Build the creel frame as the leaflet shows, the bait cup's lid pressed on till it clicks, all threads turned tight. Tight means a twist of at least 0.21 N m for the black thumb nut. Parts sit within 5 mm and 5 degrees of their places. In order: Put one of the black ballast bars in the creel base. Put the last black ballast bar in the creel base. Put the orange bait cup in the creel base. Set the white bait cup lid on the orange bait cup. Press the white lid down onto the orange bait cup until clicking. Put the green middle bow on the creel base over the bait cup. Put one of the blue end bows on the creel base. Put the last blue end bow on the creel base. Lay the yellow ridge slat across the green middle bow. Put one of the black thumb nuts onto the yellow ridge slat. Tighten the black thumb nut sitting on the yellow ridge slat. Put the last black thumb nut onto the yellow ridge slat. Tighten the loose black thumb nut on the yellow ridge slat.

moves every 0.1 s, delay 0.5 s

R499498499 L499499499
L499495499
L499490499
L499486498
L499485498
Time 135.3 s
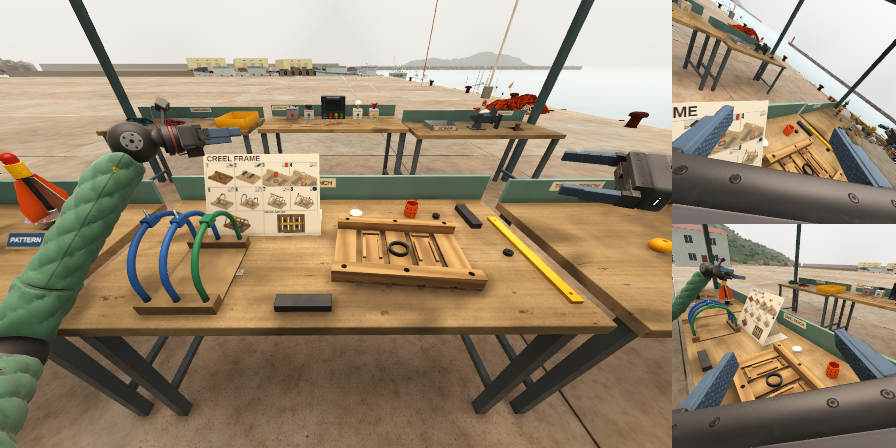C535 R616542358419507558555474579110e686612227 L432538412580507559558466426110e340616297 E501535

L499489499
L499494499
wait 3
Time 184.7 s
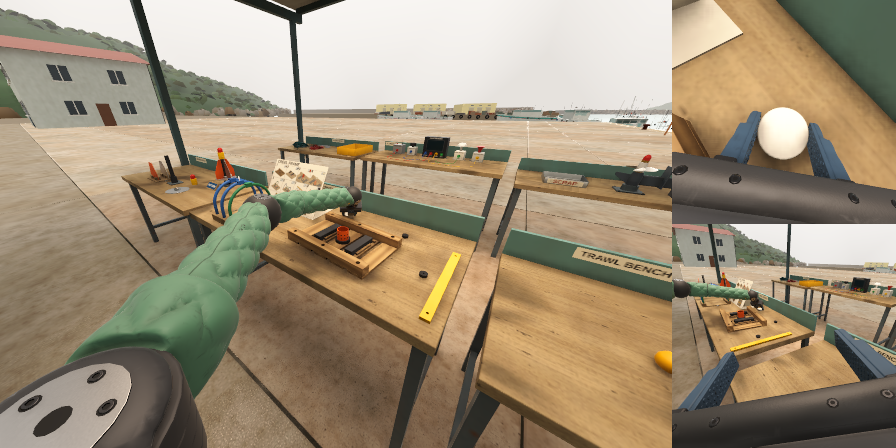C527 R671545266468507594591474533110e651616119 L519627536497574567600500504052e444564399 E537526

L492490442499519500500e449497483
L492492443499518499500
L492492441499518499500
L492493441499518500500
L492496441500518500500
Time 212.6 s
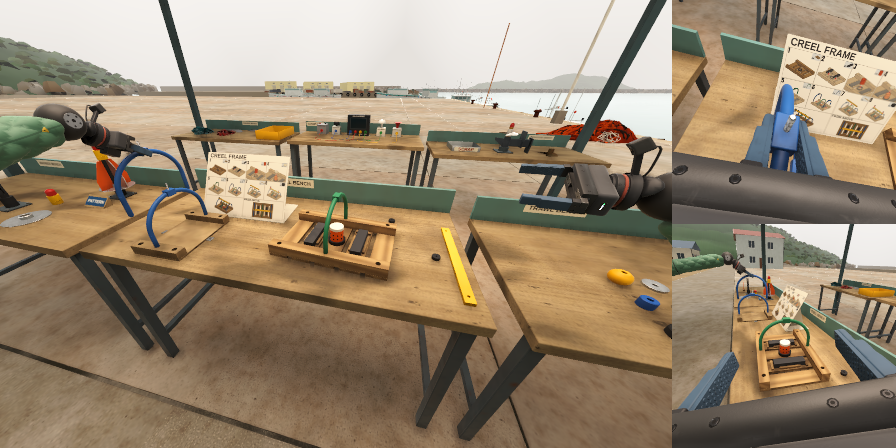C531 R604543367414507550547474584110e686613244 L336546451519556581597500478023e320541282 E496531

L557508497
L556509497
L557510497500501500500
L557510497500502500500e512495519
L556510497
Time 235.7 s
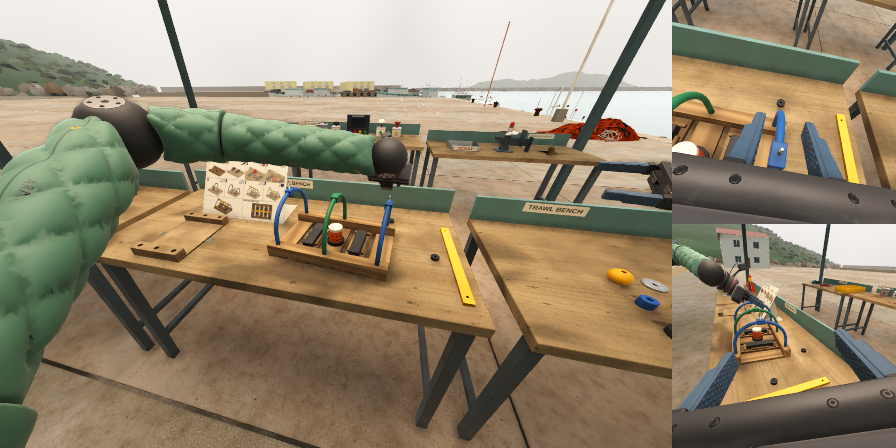C531 R652543372418507557554474580110e682617242 L545564420526557578595500469042e408515349 E496531

B537526438
B536525438
B533523443
B526519454
B517513470
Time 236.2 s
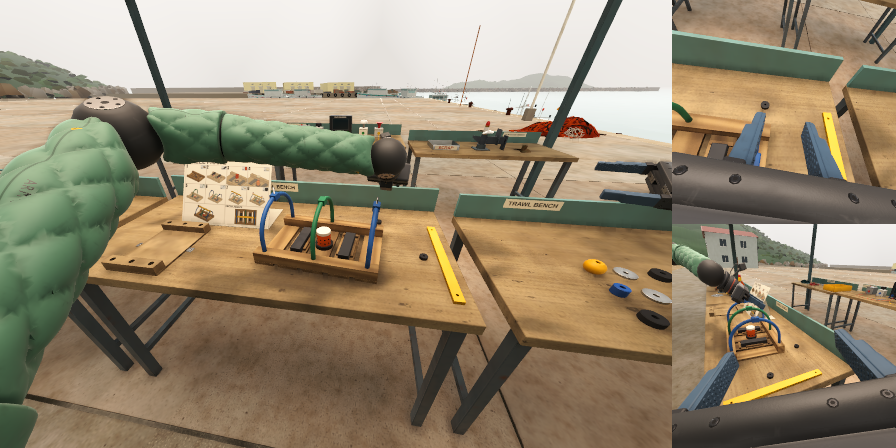C531 R652544372418507557554474580110e683617245 L545564420526556578595500469042e406515347 E496531

B508506485
hold
hold
hold
hold
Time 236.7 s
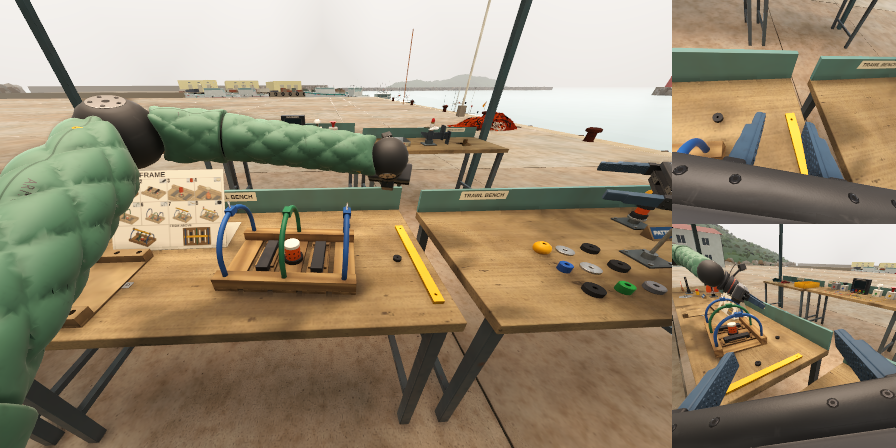C531 R652544371418507557554474580110e683617243 L546564419526557578595500469042e408514347 E496531

hold
hold
hold
hold
L504508496500498500500
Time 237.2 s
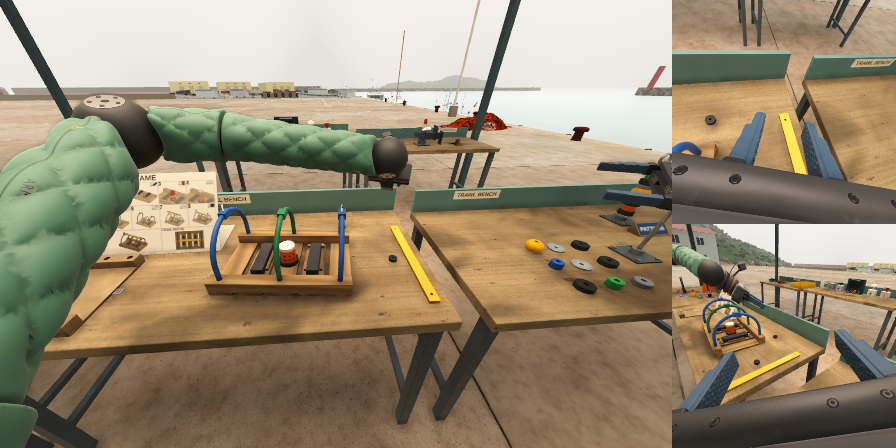C531 R652543372418507557554474580110e682617242 L545563420525556579595500469042e408514350 E496531

L509519494500495500512
L516531490499492500500e534516512
L521538488499490500500e542518513
L524542486500489500500e546522513
L523544485500489500500e548528513
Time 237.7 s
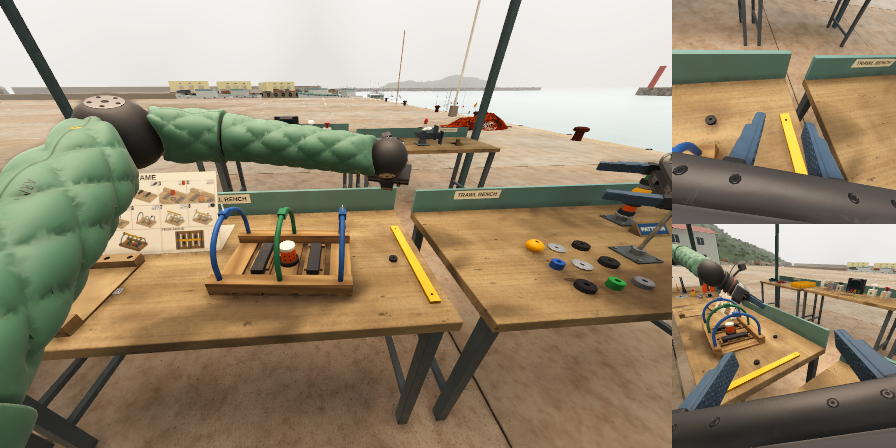C531 R652543372418507557554474580110e682617242 L545564420525556579595500469042e408515349 E496531

L522542486499489500500e548528511
L523544485499489500500e550529509
L523543486500489500500
L522542485499490500500
L517531489499492500500
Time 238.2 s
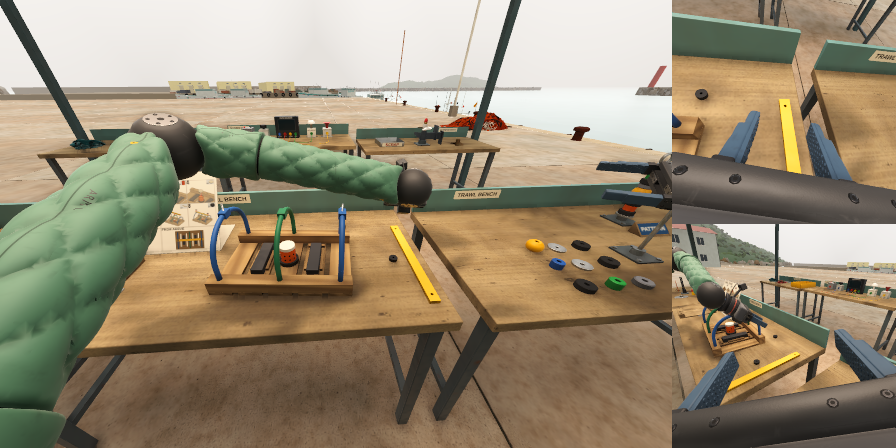C531 R652543372418507557554474580110e682617242 L555582415513557581599500484054e423521354 E496531

L512523491500494500500
L505510495500496500500
hold
L499498499500500500500
L499498499
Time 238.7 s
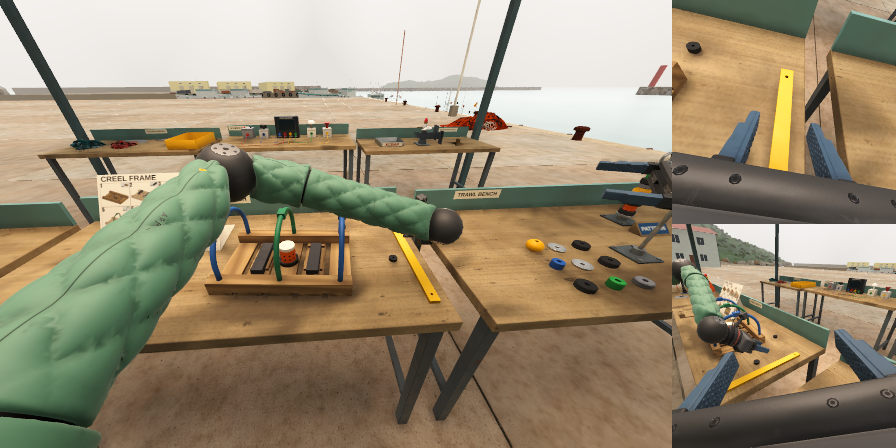C531 R652543372418507557554474580110e682617242 L567605408498559581600500503054e444535358 E496531

L499500500
L499509502
L499520504e507515501
L498532505500501500500e511520501
L498537506
L498532505
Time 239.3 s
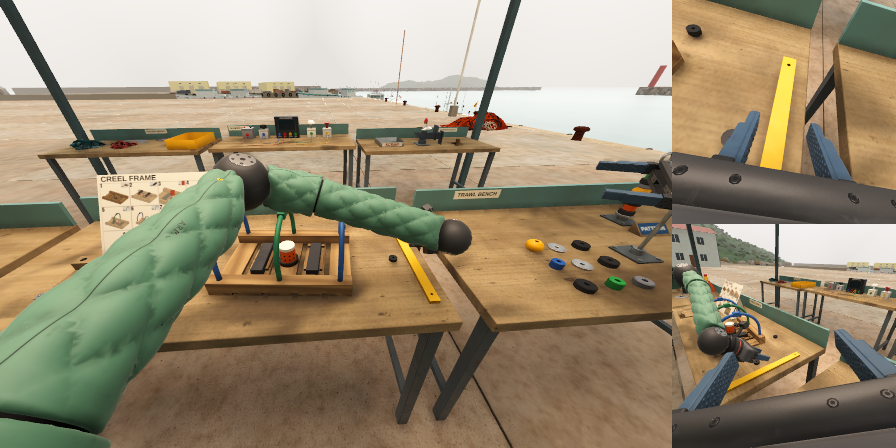C531 R652543372418507557554474580110e682617242 L569609407494559581600500508054e451540359 E496531

L499522504
L499513501
L499508500
L499502500
hold
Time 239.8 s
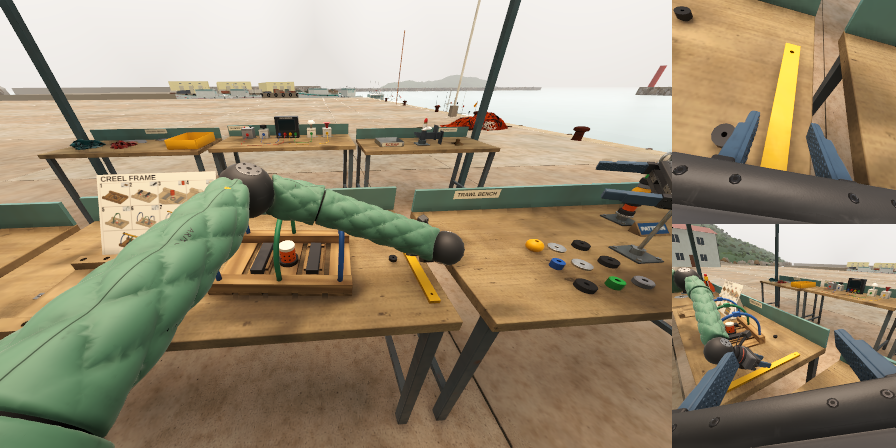C531 R652543372418507557554474580110e682617242 L569621409494559581600500507054e452546359 E496531

hold
L499498499500500500460
L499498499500500500460
L499498499500500500460
L499498499500500500467
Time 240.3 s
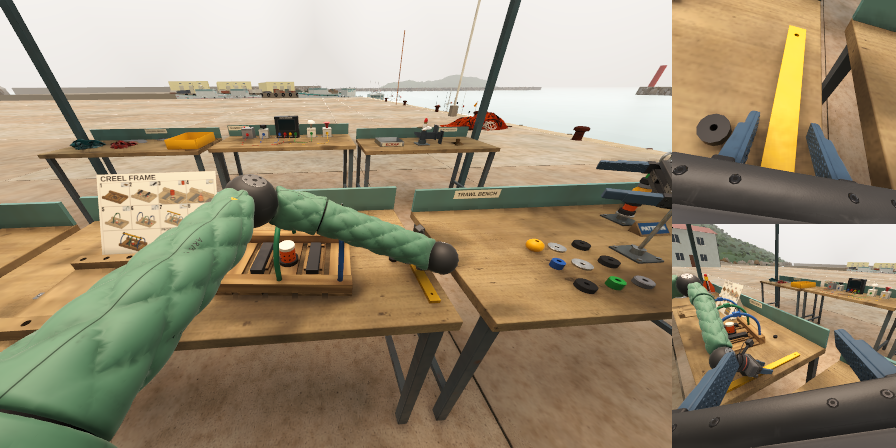C531 R652543372418507557554474580110e682617242 L569629411495559581600500507054e453551359 E496531

hold
hold
hold
hold
hold
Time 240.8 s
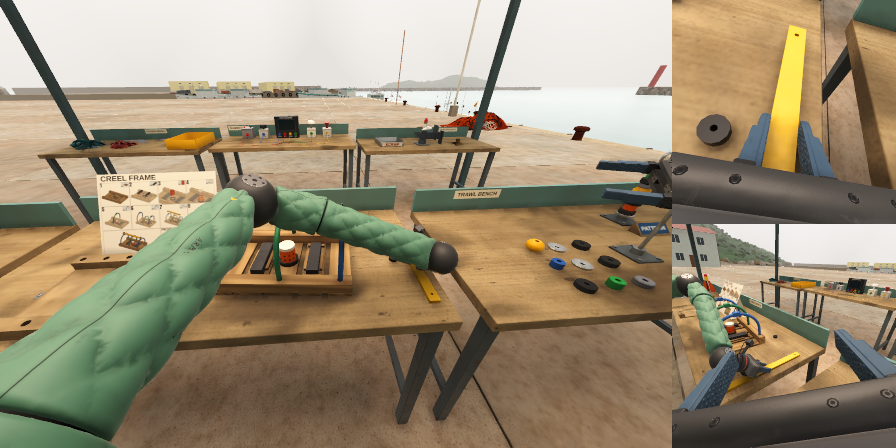C531 R652543372418507557554474580110e682617242 L569629411494559581600500507031e453551359 E496531

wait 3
L500498500
hold
L500498499
hold
hold
L499487499
L498476499
L489463499500504500500e486479500
L479458498500509500500e469472500
L471452499501513500500e455467498
L468452498500514500500e449470496
L467453498500515500500e447472493
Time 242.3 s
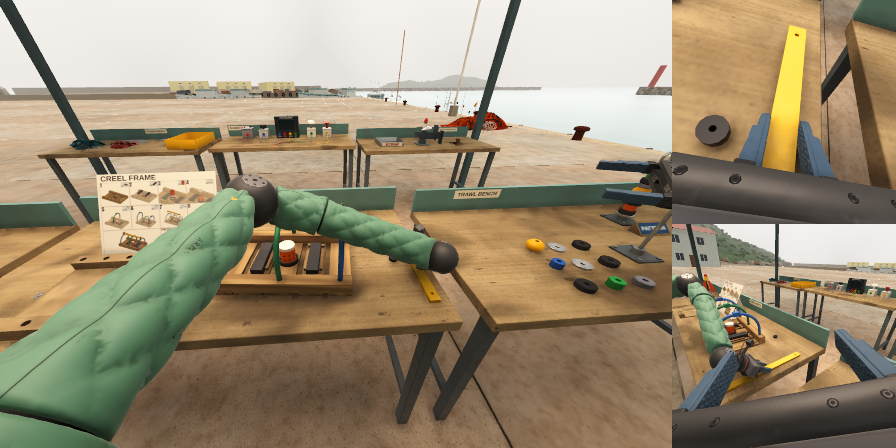C531 R652543372418507557554474580110e682617242 L569628411494559580600500507031e453550359 E496531

L467453498500515500500e446472490
L467454498500515500500e446474487
L467453498500515500500e447477485
L465452498500516500500e447478482
L465454497500516500500e448478479
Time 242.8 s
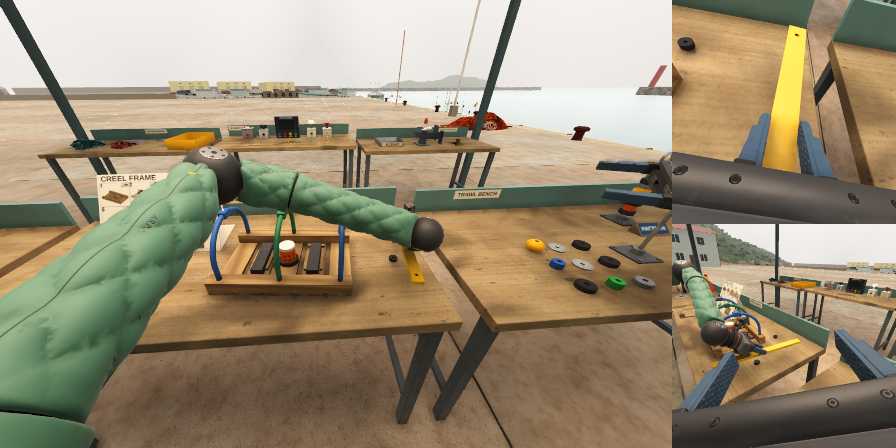C531 R652543371418507557554474580110e682617242 L559607410507559581600501491031e434535358 E496531

L464454497500516500500e449479476
L463457496500516500500e450481474
L460464496500517500500e449485472
L457471496500519499500e450489470
L455481496500520499500e453495470
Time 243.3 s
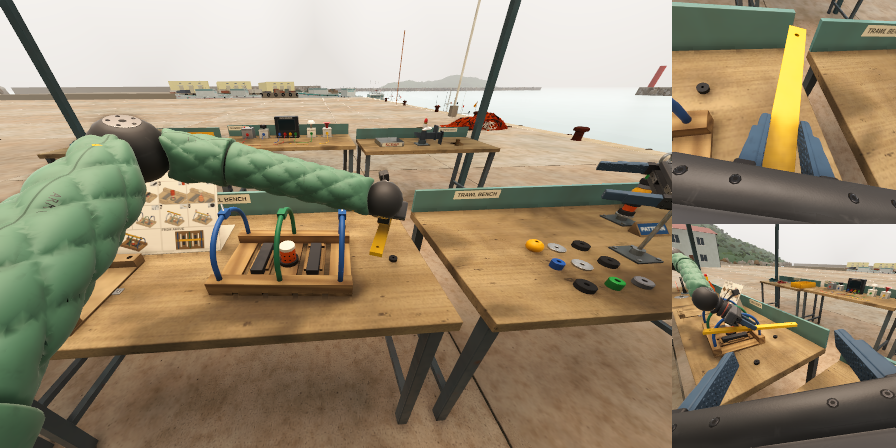C531 R652543372418507557554474580110e682617242 L543585409529559575593501464031e405521350 E496531

L456491496499520500500e458498472
L459496496500518500500e464501475
L462498496500517500500e468509480
L461499495500517500500
L461500495500517500500
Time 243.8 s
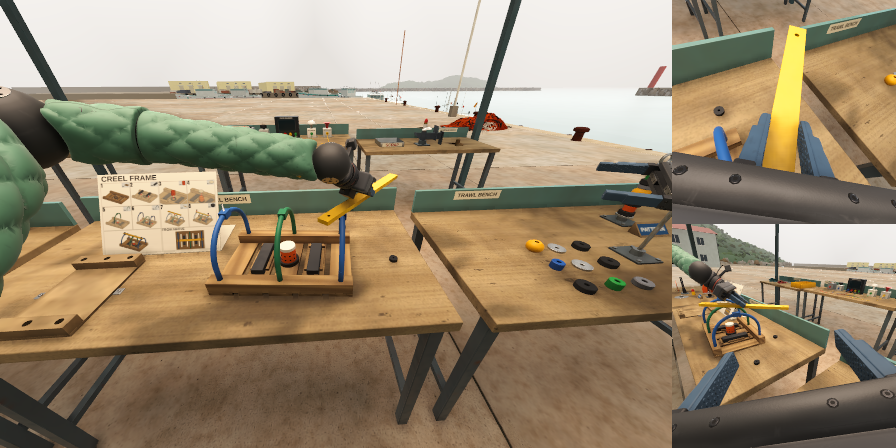C531 R652544372418507557554474580110e682617242 L523565408550559563578501437031e376510335 E496531

L459500495500518500500
L456499494500519500500
L456499493500520500500
L454498493500520500500
L454499493500520500500
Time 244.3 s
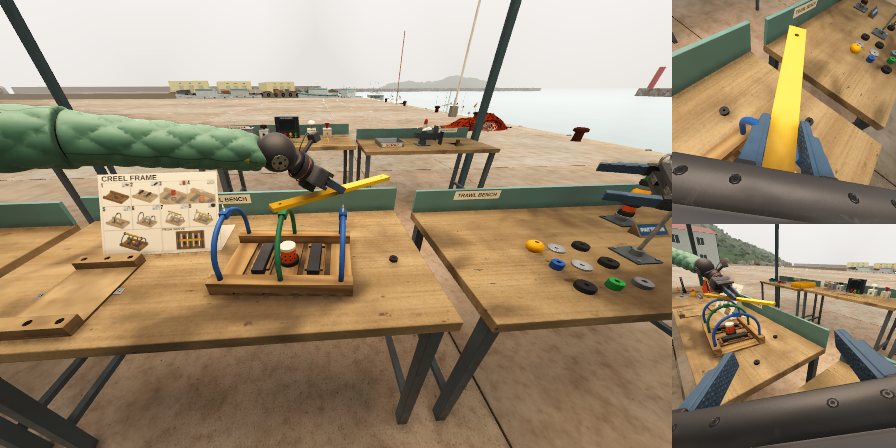C531 R653544372418507557554474580110e682617242 L503563406568559544554500416031e355513321 E496531

L454499493500520500500e490529493
L460503494500518500500e494522496
L472509496500513500500e498517500
L485512497500507500500e501510502
Le503506504
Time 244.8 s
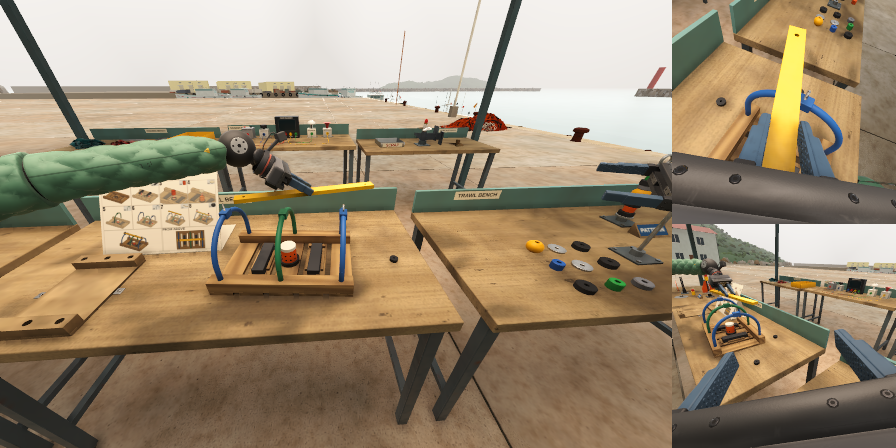C531 R653544372418507557554474580110e683617242 L481563404578559519524500403031e340538313 E496531

L498501499
hold
hold
hold
L502501498500500502500
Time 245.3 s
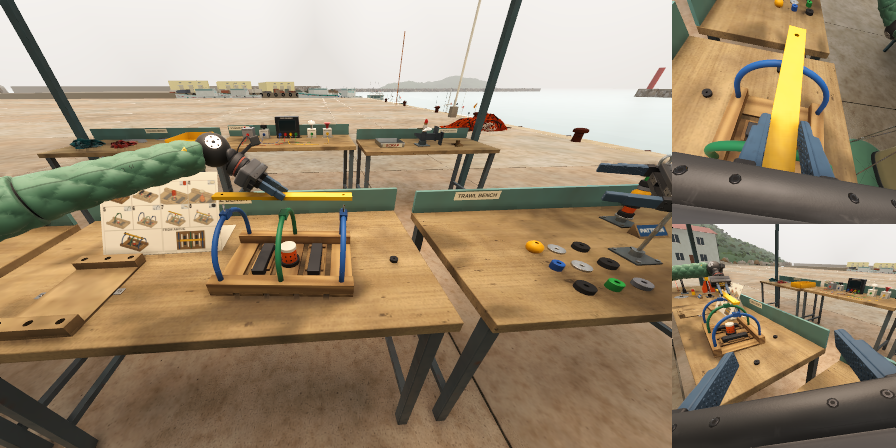C531 R653544372418507557554474580110e683617242 L464566402581559499498500400031e336548309 E496531

L504504497500500503500
L504505497
L501506498
L499505499
L498504499
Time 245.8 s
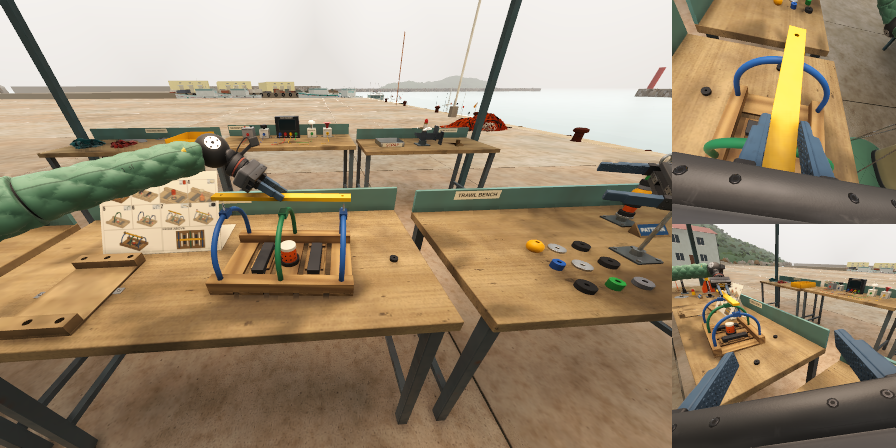C531 R653543372418507557554474580110e683617242 L464567402581559498498500400031e335548309 E496531

L496501499
L494500499
L494500499
L497501499500500499500
L499502499500500498500
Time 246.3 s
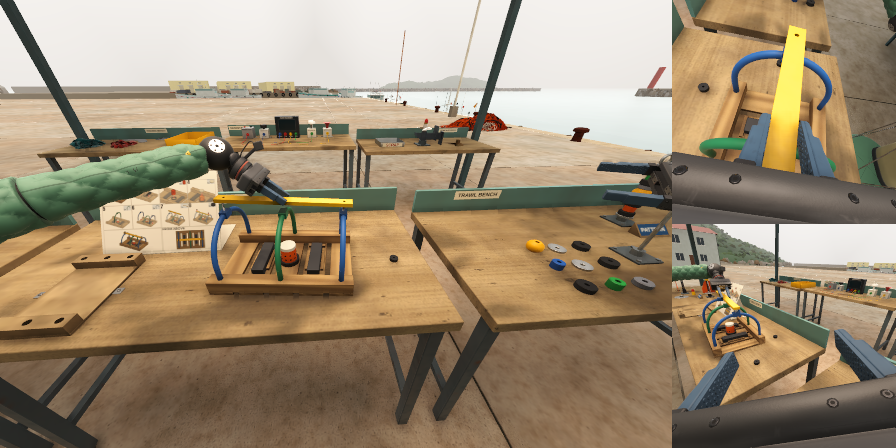C531 R653543372418507557554474580110e683617242 L465570401579561498498500400031e336548310 E496531

L499502499500500498500
hold
hold
hold
L499504499
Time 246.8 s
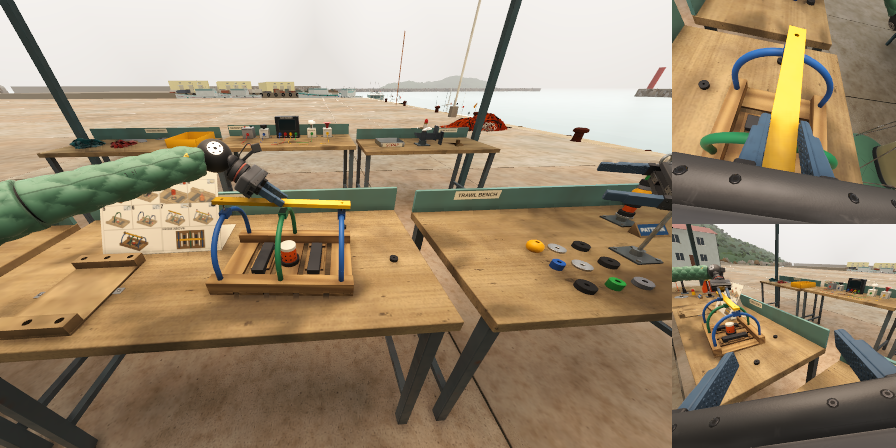C531 R653543372418507557554474580110e683617242 L464571401579561498498500400031e335549309 E496531

L499510499
L499511499
L499506499500500499515
L499502499
hold
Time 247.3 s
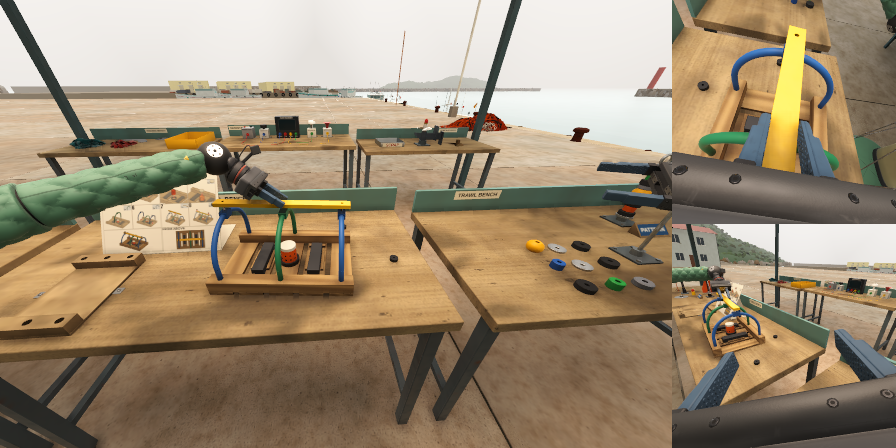C531 R653543372418507557554474580110e683617242 L464572401580560498498500400031e335550308 E496531

hold
hold
hold
L499487498
L502476499500499501500e504486504
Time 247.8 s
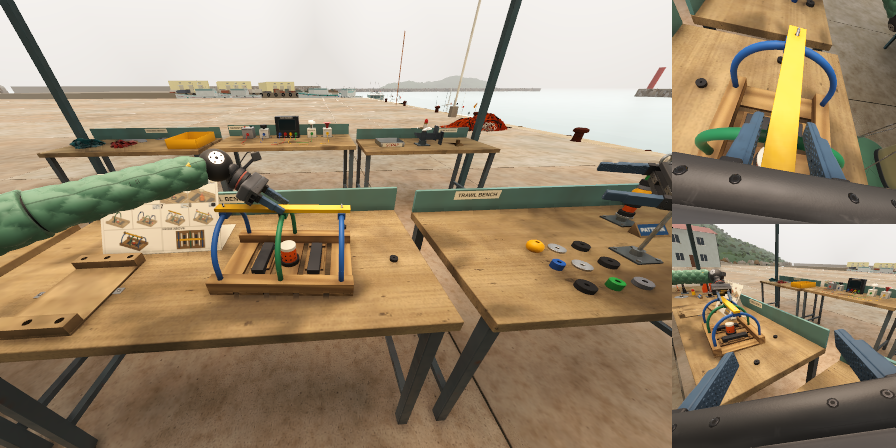C531 R653543372418507557554474580110e683617242 L464576401581559498498500400046e335553308 E496531

L516472500500496505500
L533477501500492510500
L547484502500490514500
L551491502499489515506
L552495502498488516500e546452534
L551495502498488516500e552448533
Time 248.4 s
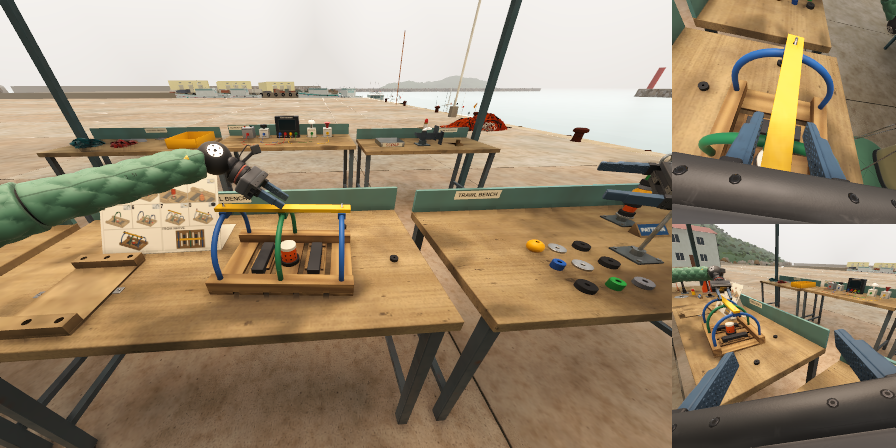C531 R653543372418507557554474580110e683617242 L465570402580560499499500400046e335549308 E496531

L550495501498488515500e558450532
L550499501497488515500e564456531
L551504501496488515500e569461530
L551510501495489515500e573468529
L548520500495489514500e573477528
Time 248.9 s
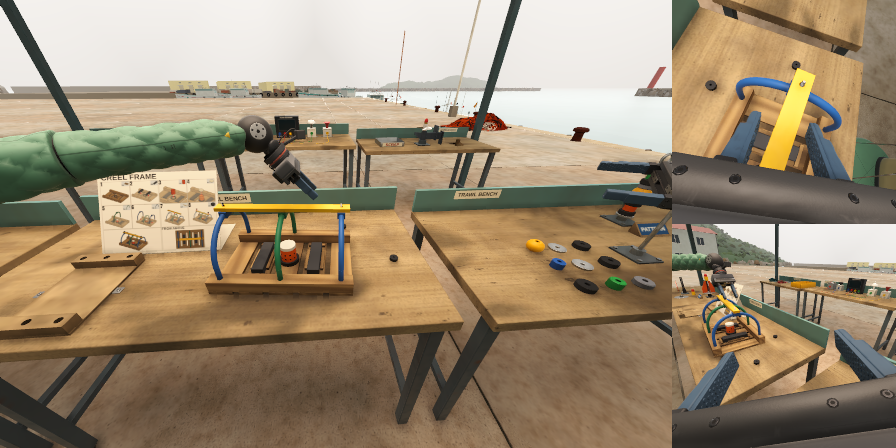C531 R653543372418507557554474580110e683617242 L489565403561578511518499402052e350529321 E496531

L543528500495490512500e569487525
L537535499496491510500e562498523
L534541499496492510500
L531544499496493509500
L530545498495493508500
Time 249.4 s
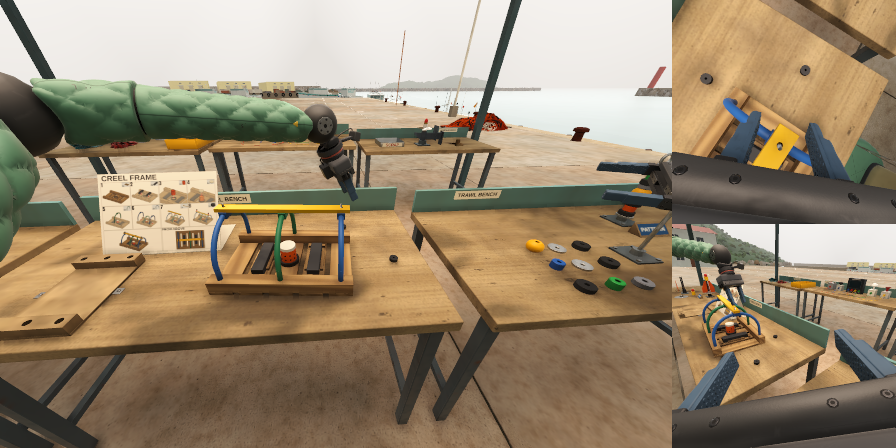C531 R653543372418507557554474580110e682617242 L516568404536592514537500407052e381506335 E496531

L529544498495493507500
L530544498496493507500e558522517
L530543499496493508500
L529542498495494508500
L523534498496495505500
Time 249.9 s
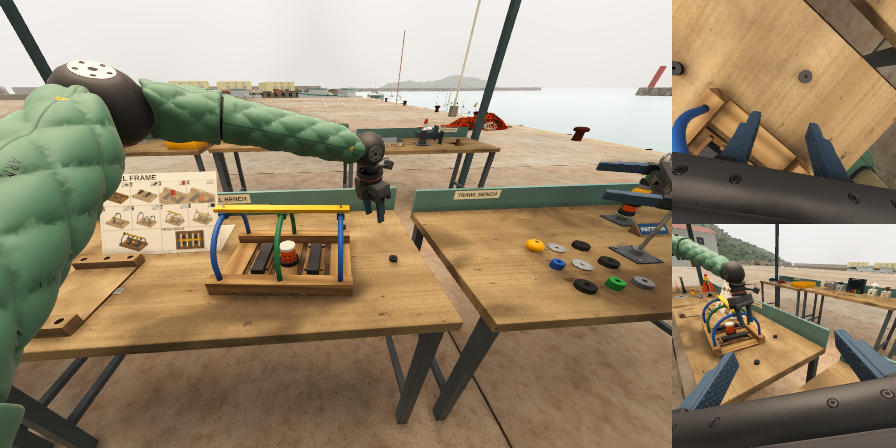C531 R652543372418507557554474580110e682617242 L534589405516598510551500414052e411504346 E496531

L516525498497496504500
L507510499
L502503499
hold
hold
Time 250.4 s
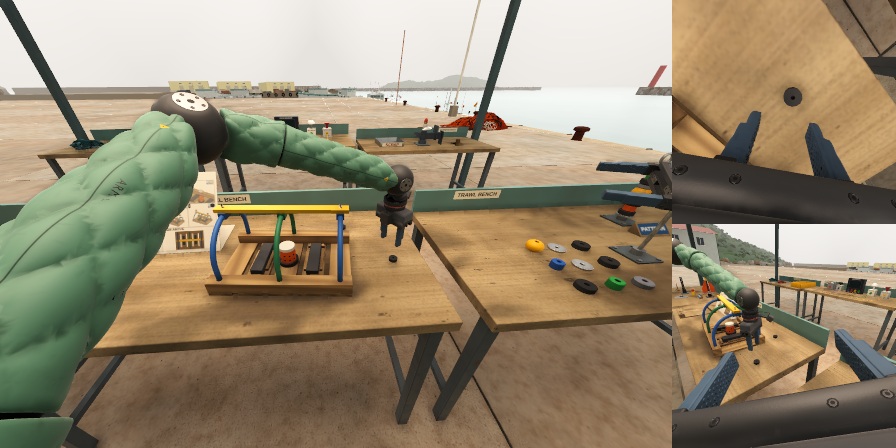C531 R652544371418507557554474580110e682617242 L549612404502600501561500421052e436513353 E496531

L499506499
L499515499
L499523499
L499525500
L499521499
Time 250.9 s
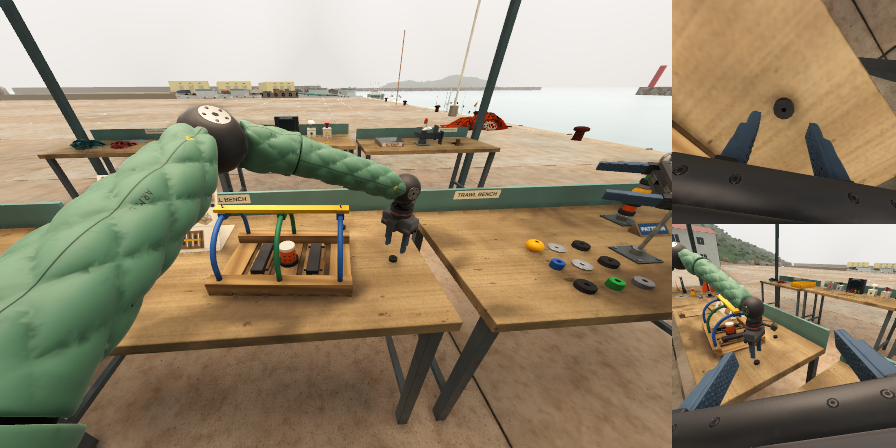C531 R652543371418507557554474580110e682617242 L553617404500600500563500422052e444518354 E496531

L499514499
L499506499501500499500
L499504499
Le508506501
hold
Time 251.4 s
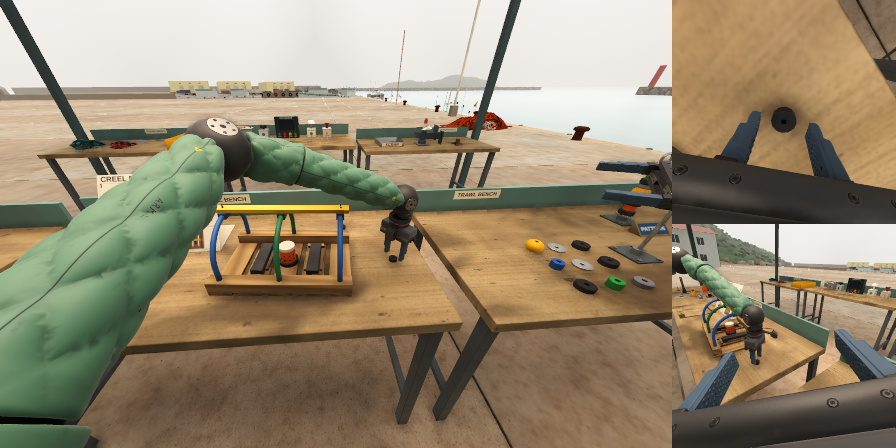C531 R652544371418507557554474580110e682617242 L553627404500600500563500422052e445523356 E496531

hold
L499498499500500500460
L499498499500500500460
L499498499500500500460
L499498499500500500471
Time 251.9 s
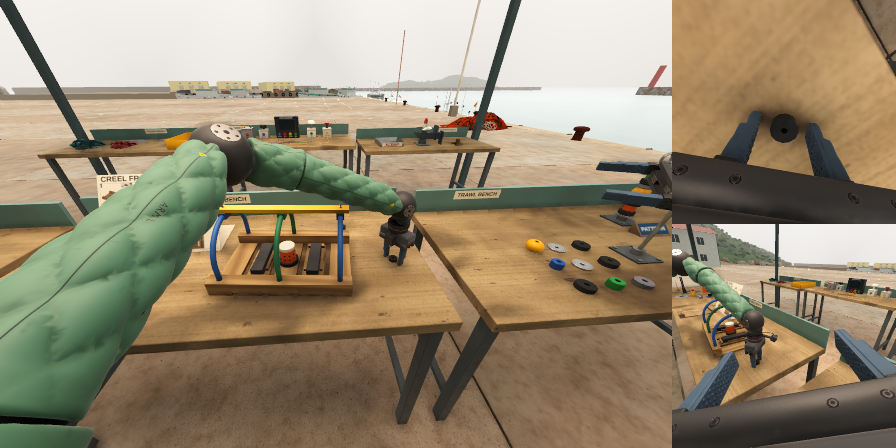C531 R652544371418507557554474580110e682617242 L553631404500600500563500422052e445525356 E496531

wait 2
L499488498
L498476498500499500500
L491462498500494500500
L483455497500489500500
L476448496500486500500
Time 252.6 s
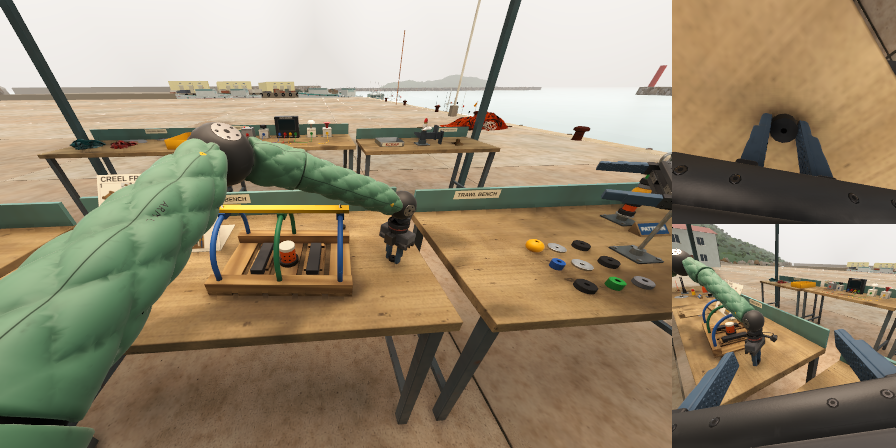C531 R652543371418507557554474580110e682617242 L552631404500600500563500422029e445525356 E496531

L474446495500484500500e481469489
L474447495500484500500e482469488
L473447496500484500500e482471487
L473447496499483500500e482472486
L473448495499483500500
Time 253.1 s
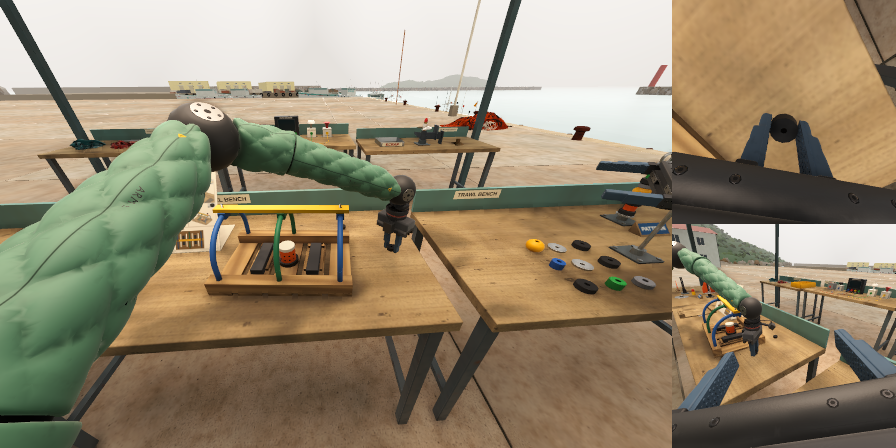C531 R652544371418507557554474580110e682617242 L548615404500600500570500429029e440517354 E496531

L472449495500483500500
L471451495500482500500
L469458495500481500500
L469467495500480500500
L468477495500480500500
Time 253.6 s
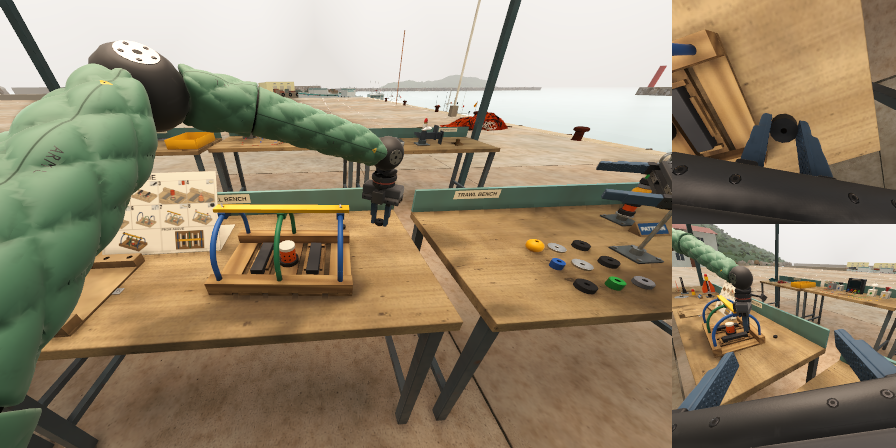C531 R652543372418507557554474580110e682617242 L535589402501600500588500453029e427498346 E496531

L468483495500480500500e486486487
L468490494499480500500e487488488
L470494494500482500500
L477503496500486500500
L486509498500491501500
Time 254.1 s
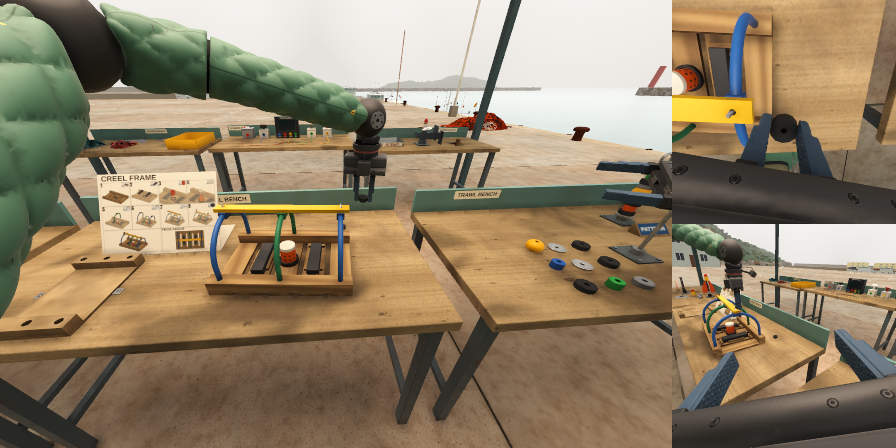C531 R652543372418507557554474580110e682617242 L520568400501600501599499484029e415484336 E496531

L493507499
hold
L499499498
hold
hold
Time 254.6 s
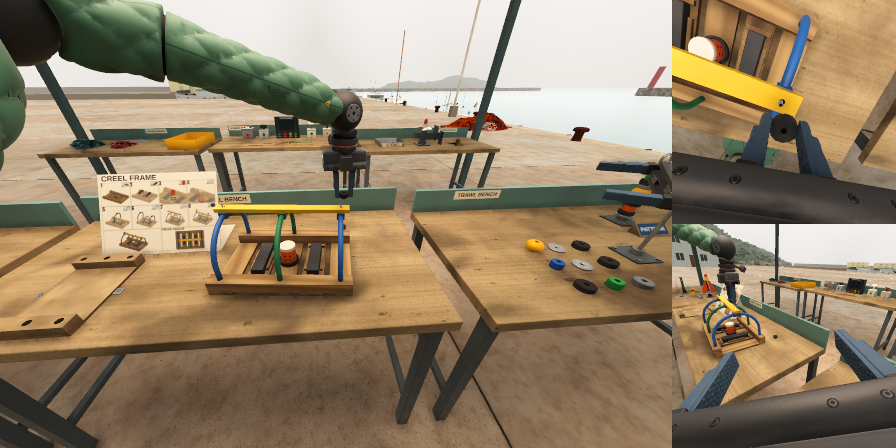C531 R652543372418507557554474580110e682617243 L507566398501600501599499514029e405477329 E496531

hold
L498503504
L497507508
L497509507500500499500
L498509504
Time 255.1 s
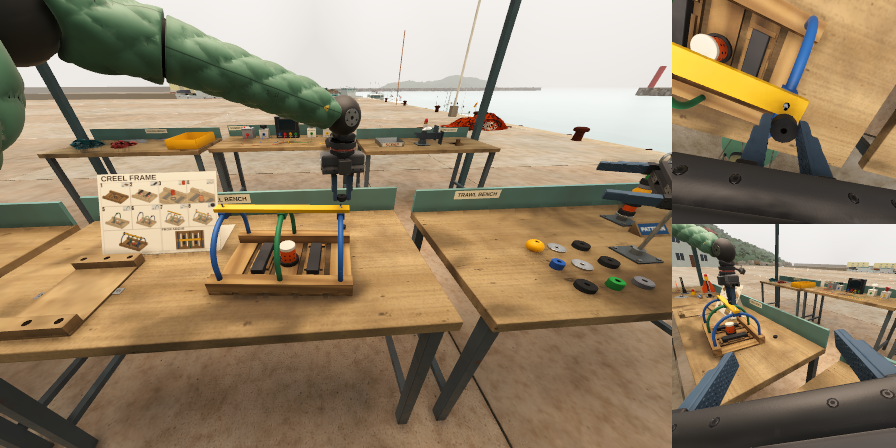C531 R652543372418507557554474580110e682617242 L506568398500600501599500516029e404477329 E496531

L498508501
L499507499
L499506499
L499503499
hold
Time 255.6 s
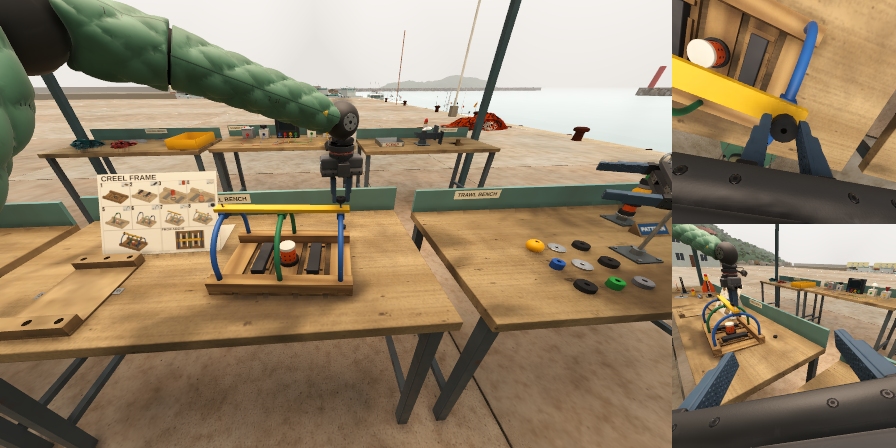C531 R652543372418507557554474580110e682617242 L505571400500600500599499516029e405479330 E496531

hold
L499500499500523500500
L499500499500546500500e494524514
L498500499500557500500
L499500499500557500500
L499500499501559501500e495528515
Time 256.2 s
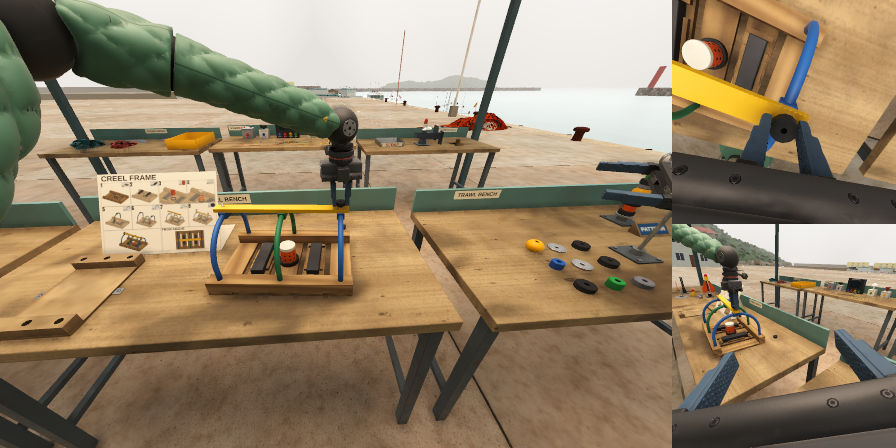C531 R652543372418507557554474580110e682617242 L505574401501600501599499516029e404481331 E496531

L499500499501559501500
L499500499501559500500e497525513
L499500499500558500500
L499500499501559500500
L499500499501558500500e500524511
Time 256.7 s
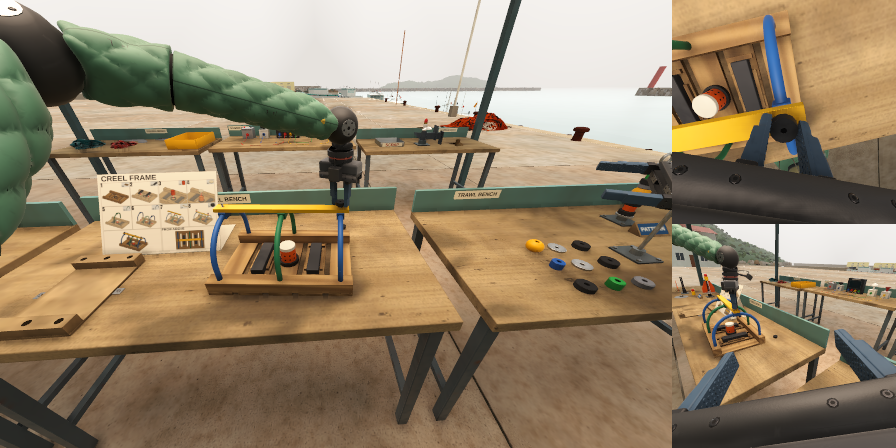C531 R652543372418507557554474580110e682617242 L505574401501600500586499448029e399490335 E496531

L499500499501558500500
L499500499501559501500e502521510
L499500499501558500500
L499499500501558500500e502520509
L499499500501559500500
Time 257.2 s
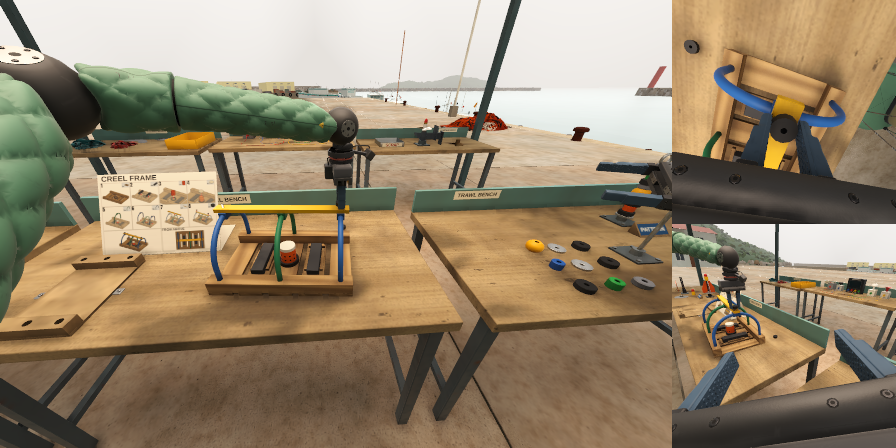C531 R652544372418507557554474580110e682617242 L506574401501600500499500400029e394502340 E496531

L499499500501558500500e504518508
L499500499501558500500
L499500499501559500500
L499499500501558500500e504517507
L499499500500556500500
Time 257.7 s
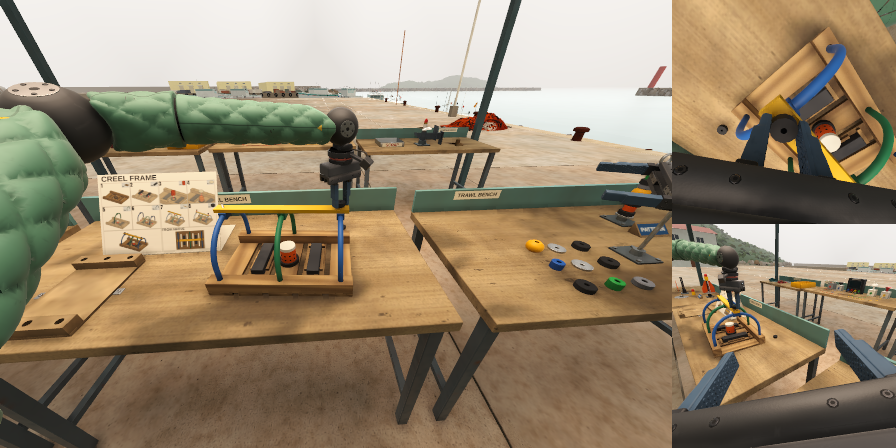C531 R652544372418507557554474580110e682617242 L506574401501600500414501449029e392511343 E496531

L499499500501537500500
L499499499501515500500
hold
hold
L499499499500500500510
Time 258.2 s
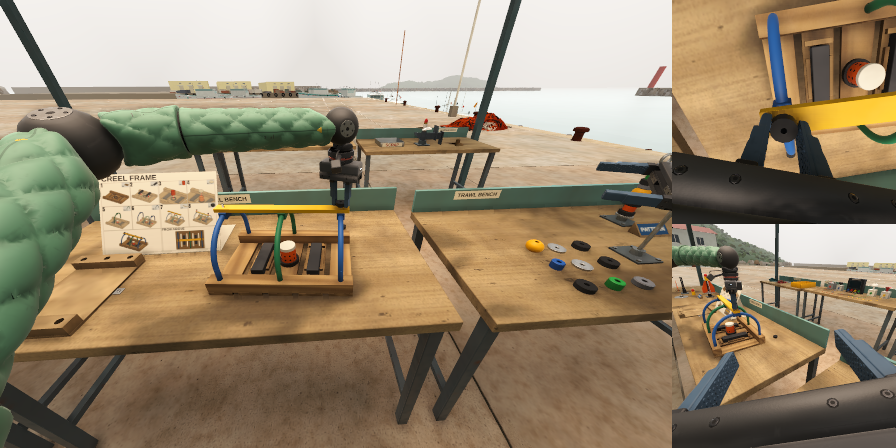C531 R652543372418507557554474580110e682617242 L506574401500600500412500547029e391519345 E496531

hold
hold
hold
L499498499500488500500
L499498499500467500500e507493501
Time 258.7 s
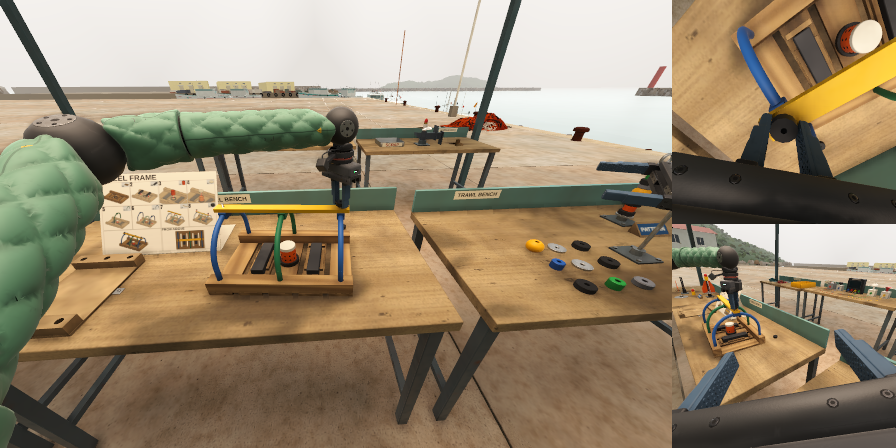C531 R652543372418507557554474580110e682617242 L505574401500600500431500573029e390521345 E496531

L499499499500450500500
L499498499500445500500
L499499499500443499500e508488499
L499498499500443499500
L499498499500444500500
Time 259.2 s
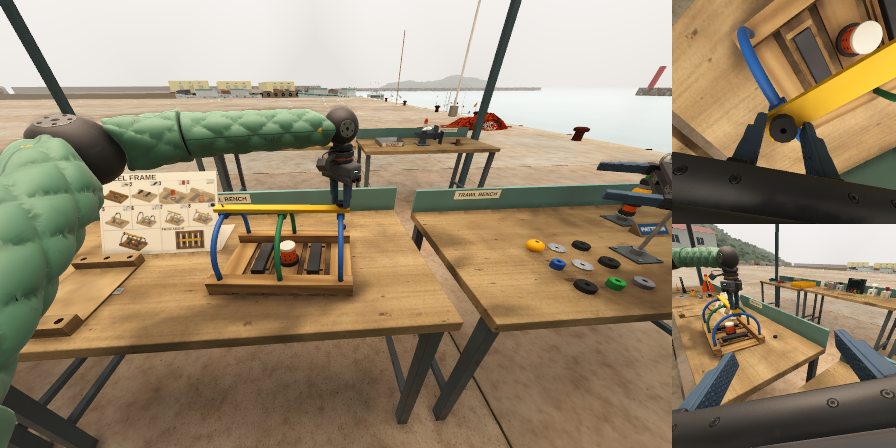C531 R652543372418507557554474580110e682617242 L505574401500600500427500569039e391521345 E496531

L499498498500444500500e510487499
L499498499500443500500
L499498499500443500500
L499499499500443499500e511485498
L499499499501444500500
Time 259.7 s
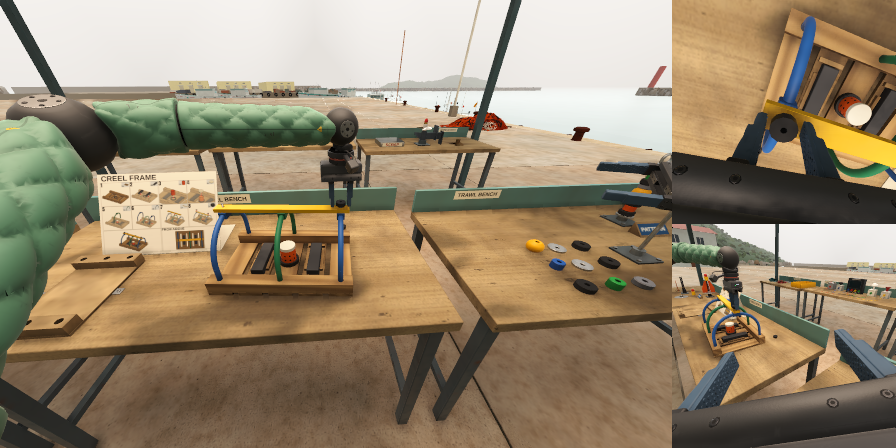C531 R652543372418507557554474580110e682617242 L505574401501600500402501481039e391513343 E496531

L499498498500443500500
L500498498500443500500e513485498
L499498499500443499500
L499498499500444500500e514482496
L498499499500443500500
